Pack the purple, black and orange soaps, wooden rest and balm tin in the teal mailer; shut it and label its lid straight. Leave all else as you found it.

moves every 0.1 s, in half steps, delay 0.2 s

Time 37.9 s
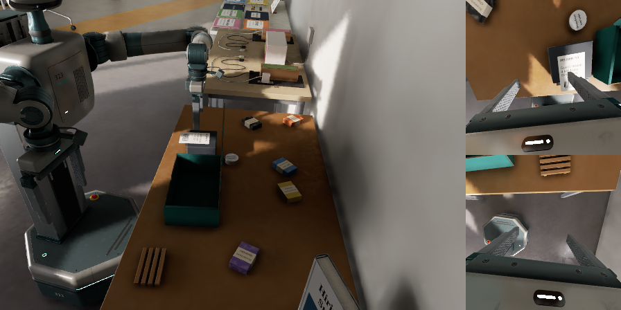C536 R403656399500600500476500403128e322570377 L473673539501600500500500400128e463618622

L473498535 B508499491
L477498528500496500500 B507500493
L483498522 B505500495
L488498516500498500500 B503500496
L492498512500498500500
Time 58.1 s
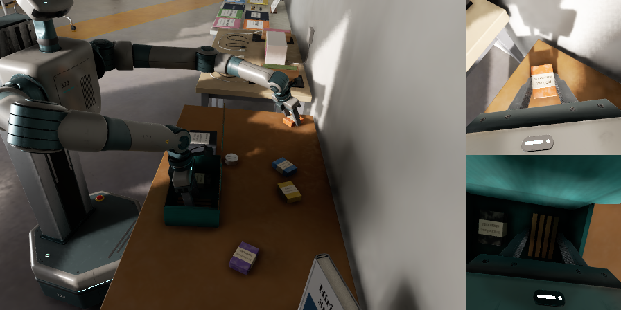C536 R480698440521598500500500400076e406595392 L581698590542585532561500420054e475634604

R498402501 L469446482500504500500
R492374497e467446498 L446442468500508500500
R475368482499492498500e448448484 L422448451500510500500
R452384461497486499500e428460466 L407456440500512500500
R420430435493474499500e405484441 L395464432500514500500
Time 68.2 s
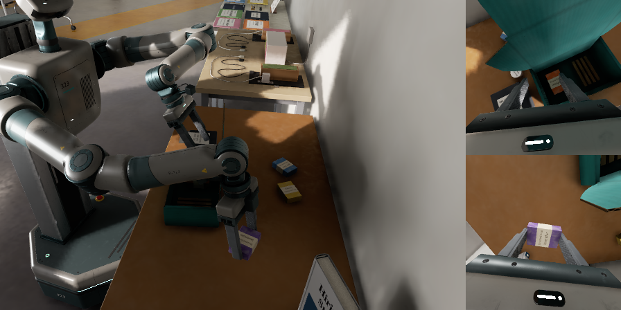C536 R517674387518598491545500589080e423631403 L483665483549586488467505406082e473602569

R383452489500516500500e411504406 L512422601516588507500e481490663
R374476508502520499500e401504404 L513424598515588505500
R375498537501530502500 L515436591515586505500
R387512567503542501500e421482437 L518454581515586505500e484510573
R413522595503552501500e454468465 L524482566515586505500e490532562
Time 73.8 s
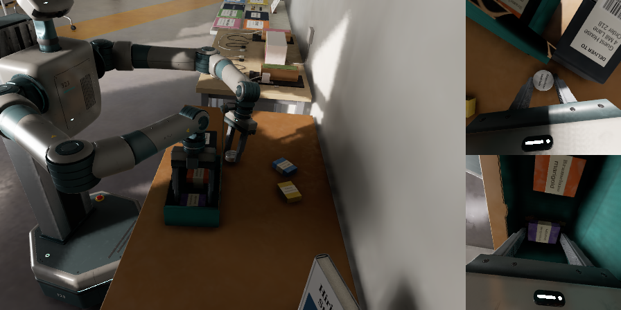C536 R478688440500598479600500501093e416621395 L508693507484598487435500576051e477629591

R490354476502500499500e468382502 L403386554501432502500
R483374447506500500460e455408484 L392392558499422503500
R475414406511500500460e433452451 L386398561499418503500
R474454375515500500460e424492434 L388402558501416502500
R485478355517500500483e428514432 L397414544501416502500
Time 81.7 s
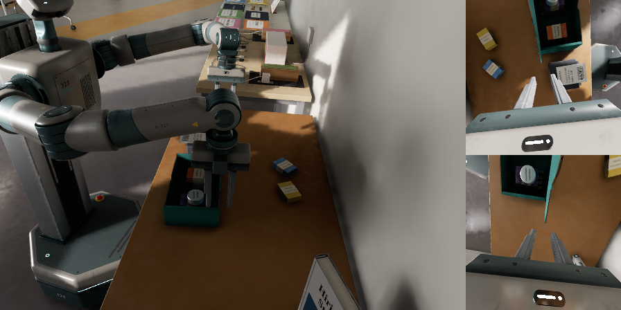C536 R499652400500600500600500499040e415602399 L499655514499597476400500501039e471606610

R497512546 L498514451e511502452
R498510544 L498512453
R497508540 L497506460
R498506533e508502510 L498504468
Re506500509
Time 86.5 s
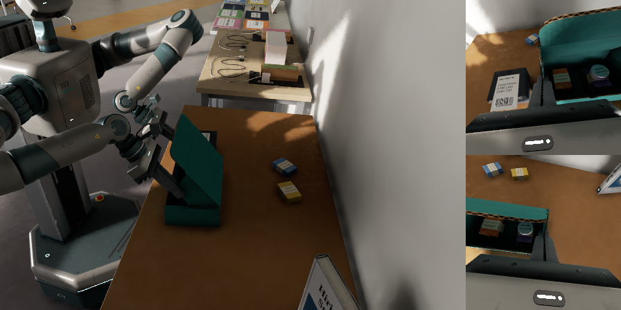C536 R472670425561579500499501400002e369616366 L472672487578562500501499400002e461586546

hold
R491486504
R477470503e483488496
R458444502498494501500e465476493
R438416501493484503500e449460492
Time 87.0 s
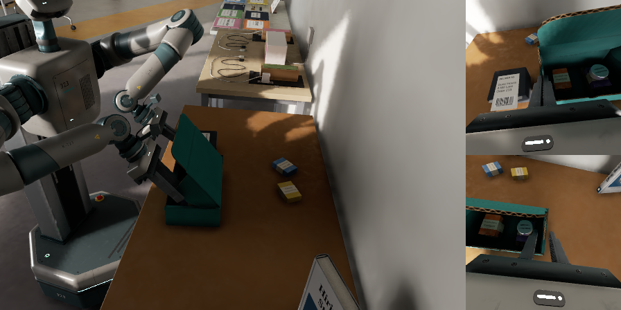C536 R472670425561579500499501400030e369616366 L472672487578563500501499400002e461586546

R431402504487466510510
R433402505478448515500
R444410505471430520500
R449418503468420523500
R455422505467416524500
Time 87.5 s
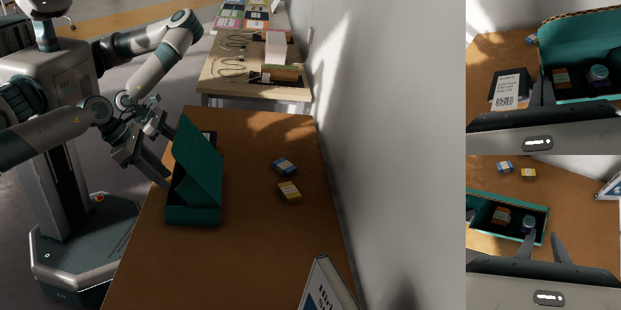C536 R461656425558581504513495401040e360609365 L472672487578563500501499400002e461586546

R458424508467416524500
R477430524465416525522
R510440546467418524500e594436546
R543452569467420524500
R569460587468422523500
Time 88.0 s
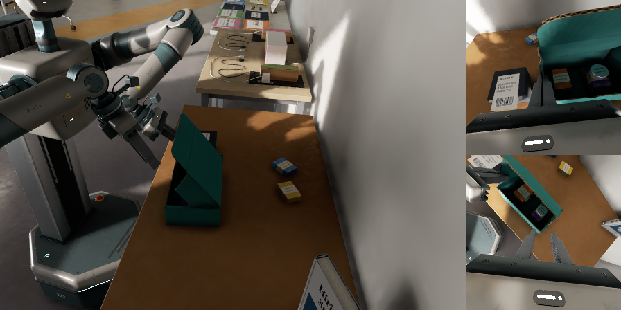C536 R453641425540591512564482426046e362601367 L472672487578563500501499400002e461586546

R581468595470426521500
R584470598471430520500
R581478588474438517500e635458612
R572490577477446513500
R555512556482460509500
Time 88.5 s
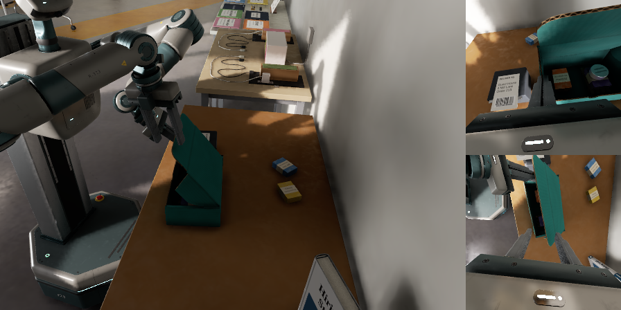C536 R465633440519598507595484473062e390589383 L472672487578563500501499400002e461586546

R533534534
R509552516
R487556505
R477562503
R477566503501502493500 L495496498
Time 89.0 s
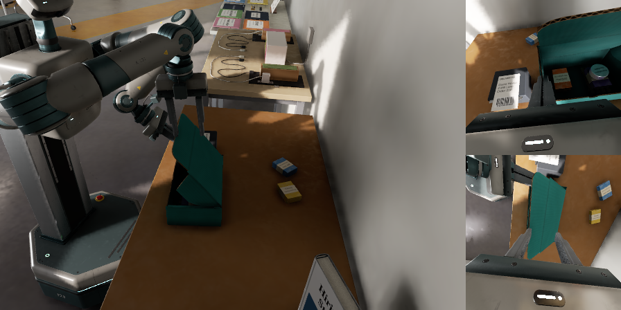C536 R475635451510600500600490500063e405586397 L472672487578563501502500400002e461586545

R483568505501502491500e483534468
R489566504501502487500e481532469
R498562505502502484500e485530474
R506556504502502484500
R508542503501502487500
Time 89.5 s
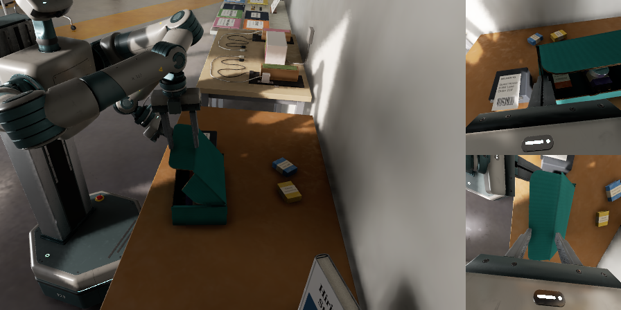C536 R471647451512599500599488501063e403592392 L473672488578562503503501400002e461586545

hold
R503522503
hold
hold
hold
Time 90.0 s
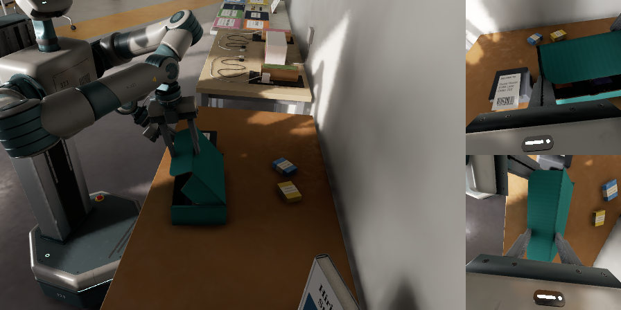C536 R472653451520598500598480501064e402595389 L472673488578562503503501400002e461586544

R492500501501502504500
R487488501502502506500
R487486501
L498494501497504497518
hold
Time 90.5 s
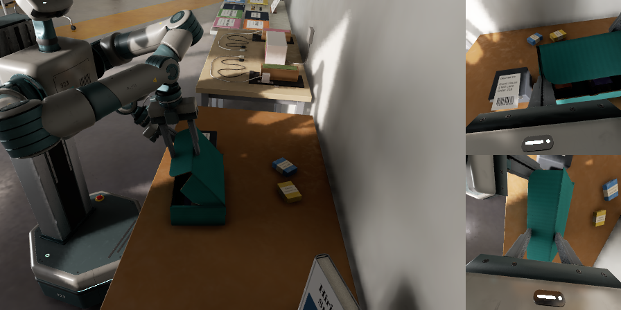C536 R472653451519598500598481501063e402595389 L472673487578562502503500400002e461586545

L496496501
hold
L494500502500500500500
L477504503e494500485
L460508507501502504500e491498482
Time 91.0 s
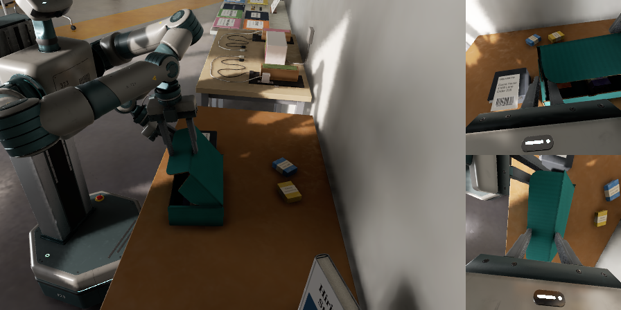C536 R470651451517598500598483501062e401594389 L472672487579561500501499400020e461586545

L459504527507510512500
L471494557516520524500
L493482589528532538500
L511474608538546547530
L533474592541562544500
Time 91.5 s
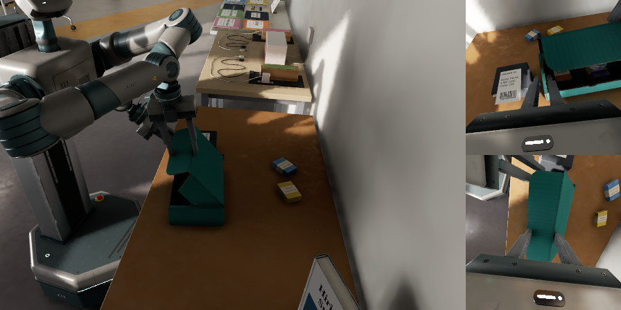C536 R470651451517598501598483501062e402594389 L466673490576565499497502400020e461584547

L551480563540578536500
L568486529536588524500e509508658
L578492507533596517500e504514628
L580494496529596512500e498510598
L581494491527596509500e499514578
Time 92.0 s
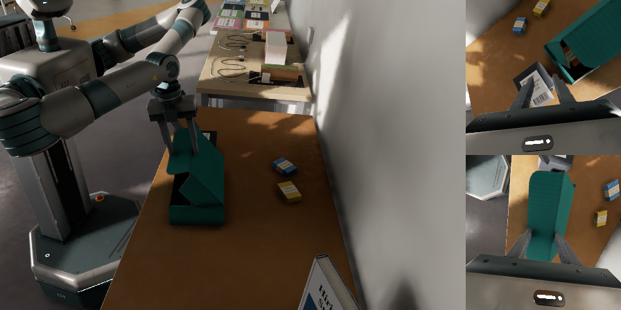C536 R471651451517598500598483501062e401594389 L473669505554584492454522414050e465580583

L578494490525592507500e502522559
L575496489524590506500e507530545
L572496491522588506500e512536530
L571496493522588506500
L571496493523588508500
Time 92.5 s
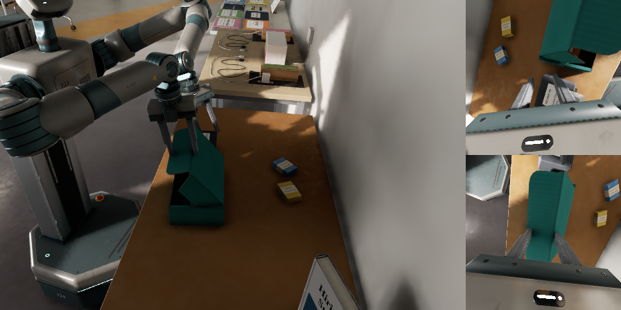C536 R470651451517598500598483500062e401594389 L489668504537590480411528463050e465582599

L570498487523592504500e527558481
L568504475522598502540
L558510451519602493540
L545518424513604484538
L532524401507606475500e522550416
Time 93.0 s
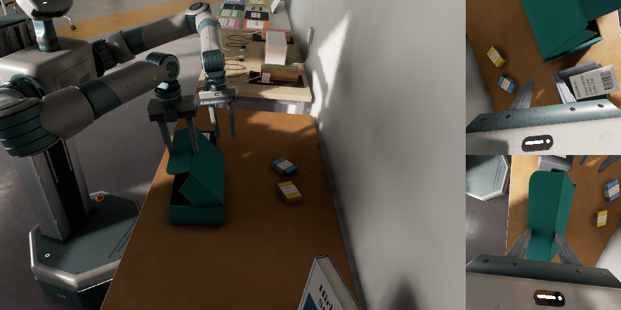C536 R471651451517598500598483500062e401594389 L503668502519595477407525525057e469592599

L524530387503604471500
L519530385501600470500
L516530388499594470500
L512534390499582475500e507554411
L510542390500568478500e502554402
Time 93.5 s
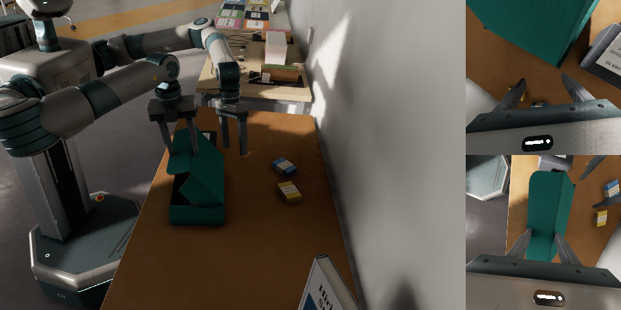C536 R471651451517598501598483500062e401594389 L511673484514595472450531581095e474602583

L506548392501552482500e495548396
L502552398500540485500
L501546416502528488500
L500536435501518491500
L499522460500510496500
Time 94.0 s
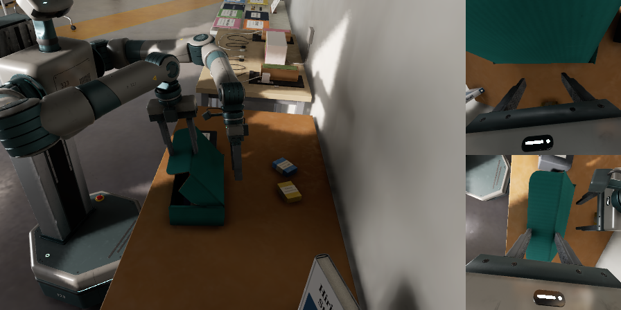C536 R471651451517598501598483500062e401594389 L513682462512593467495534594095e474612564

hold
L500502494
hold
hold
hold
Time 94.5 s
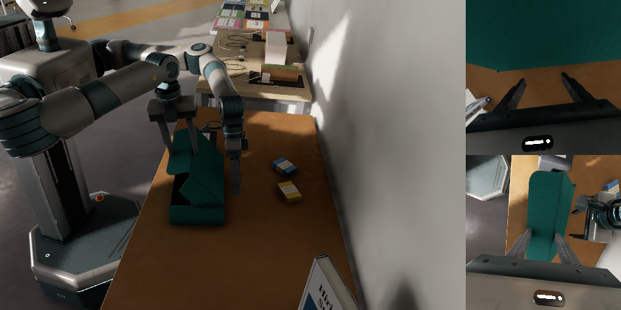C536 R471651451517598501598483500062e401594389 L513687453513593466504533594095e473616555

L484504498
L469508493
L458510491
R501502502 L454510493
R503512501498500501500 L457508496
R505524502499500503500 L465506499
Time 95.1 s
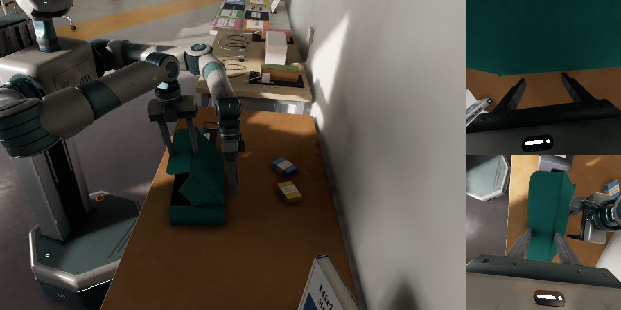C536 R471651451517598501598483500062e401594389 L510688452513593466504534594095e473616555

R510534503499500507500 Le499494496
R512540502499500509500 L483504500
R513544501501500513500
R513544501501500513500
R511544500
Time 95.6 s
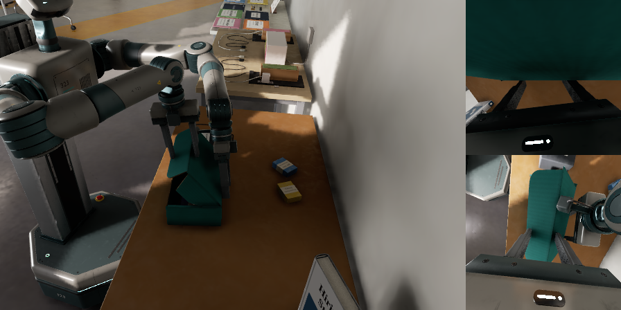C536 R471655451514599500599486501063e404596390 L504689451514593466504534594095e473615556

R504542500499500503500
R497542499497502488500
R489538500499502477500e473518470
R485540500500502468500
R483538500500500463500
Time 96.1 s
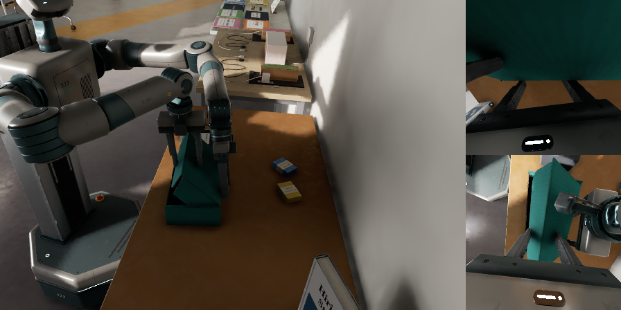C536 R473663451509600500600491501062e407600391 L504689451513593466504534594095e473614556

R485538500500500463500
R486538501500500463500
R490532502500500468500
R490526502500500472500
R494518502
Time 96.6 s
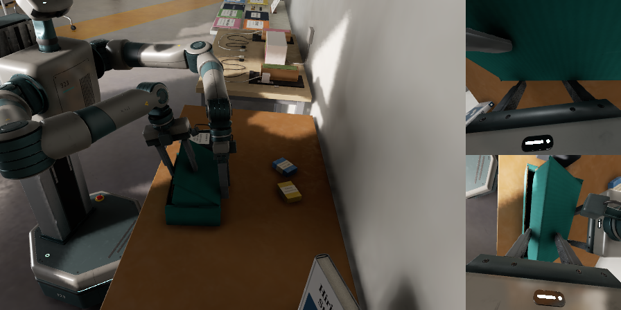C536 R470670451532595500595468500062e398604383 L504689451513593466504534594095e473615556

hold
R499504503500500496500
hold
hold
hold
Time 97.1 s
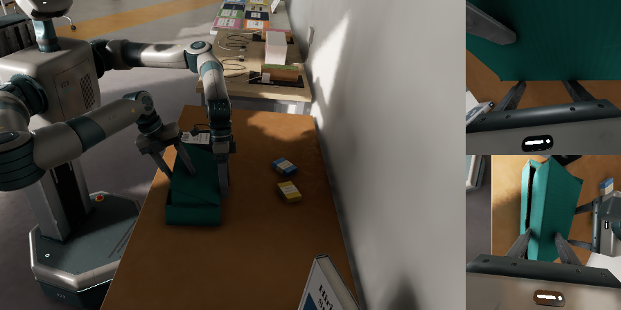C536 R469674451543590500590457500062e395608380 L504689451513593466504534594095e473614556

R496502501501500508500
R493506503501500519500 L496498501
R492510501499500530500 L507480501
R490516502499500539500 L520456503
R490518502498500544500 L530418511
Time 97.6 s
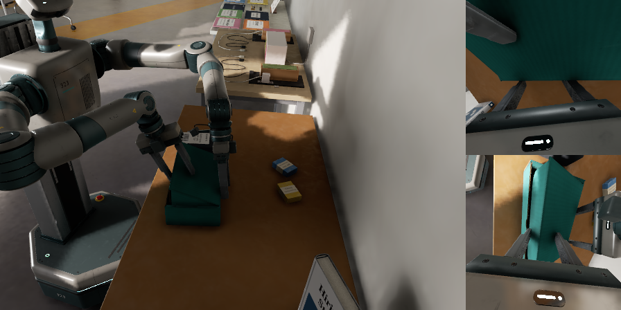C536 R468674451539592500592461500064e395608380 L504689451513593466504534594095e473615556

R488520503499500546500e547494537 L531392529
R489520504501500545500 L513390566
R491518504501500540500 L492400603e507440603
R493516505500502532500 L476414633e507442635
R495516504500500526500 L468422646e502448646
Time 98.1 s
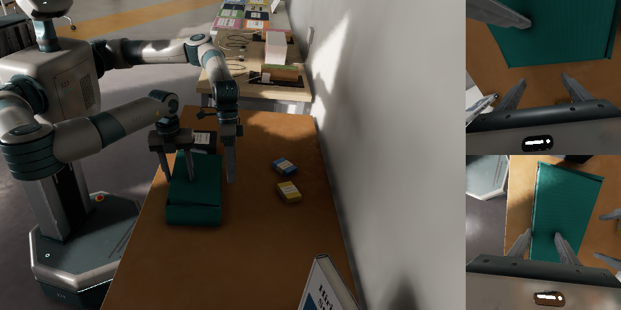C536 R467678451511599500599489501062e403606386 L508673456513593466504534594095e472608558

R495516504499500520500 L465426650e495456649
R496516501500500517500 L463428649e488464647
R496512501 L463430649e480468644
L463430649e472470640
R496506501500500504500 L464432648e464472637
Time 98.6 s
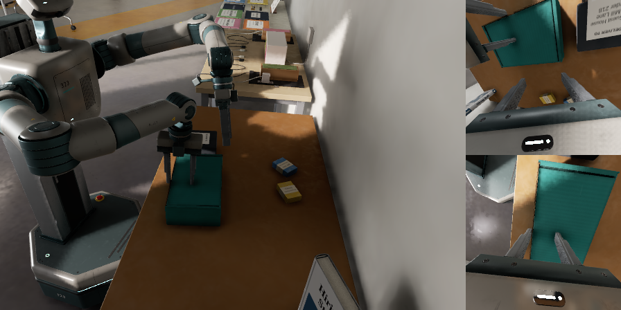C536 R467680451495600500600505500061e409608391 L502658484514593466504534594095e473597587

R497504503 L465434643
R496482506499500503500 L468440629
R492460518499500498480 L472448613
R486450557500500485500 L477460587
R478454601501500471500e509460522 L482468563
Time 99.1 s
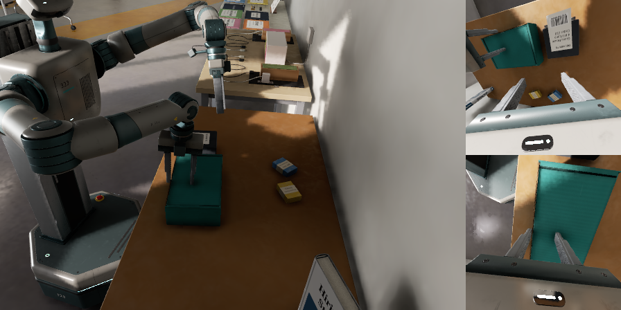C536 R466680451494600500600506500062e410608392 L496645511514593465504534594095e466592614

R470468639501498459500 L487480538
R466476658501498454500
R466482667502498452500
R466482667502498452500
R464484668502498452500
